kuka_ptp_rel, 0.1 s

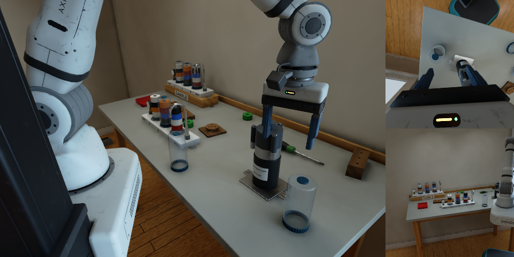R joints 94 22 112 1 47 -53, 32 -474 211, 1 1 -100, 66 75 2, 81. Torso joints 537. Base. Camera -412 -259 465, 90 -3 -44, -6 -100 -6

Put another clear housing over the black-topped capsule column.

PTP_REL {A1 1.20, A2 1.50, A3 -0.18, A4 0.24, A5 -1.75, A6 -3.06}
